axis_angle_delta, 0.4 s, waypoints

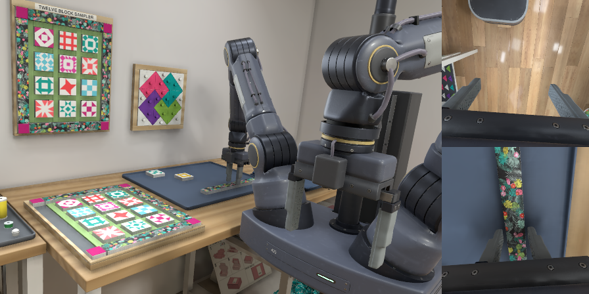R -150 -523 34, 0 0 -100, -1 100 0, 39. L 414 163 229, 0 0 -100, 0 100 0, 110. Base. Camera 829 351 421, -70 -69 -19, -71 70 9

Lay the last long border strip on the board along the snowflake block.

right position: 0.0 0.1 -1.1
left position: 0.1 0.0 0.0
